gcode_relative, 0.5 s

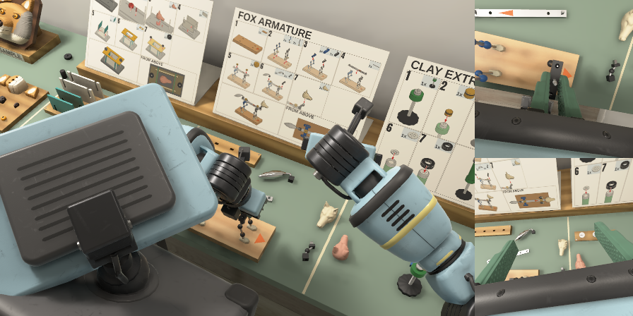R 565 -167 319, 70 12 -71, 17 -99 0, 110. L 468 -3 126, 32 0 -95, 1 -100 0, 13. Base. Camera -40 -293 991, 56 34 -76, 49 -87 -3

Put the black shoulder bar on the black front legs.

T2 G91 G1 X-0.2 Y0.0 Z1.9 A0.0 B-0.2 C0.0 S29.7
